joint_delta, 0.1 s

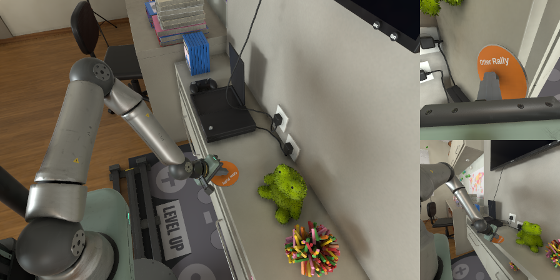R joints -74 66 -37 127 3 -40 -41, 481 264 16, 71 19 -68, -65 -17 -74, 0. Torso joints 484. Base. Camera 314 -261 854, 14 63 -76, 96 -26 -4

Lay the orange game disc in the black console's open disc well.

R493496502511503498500500
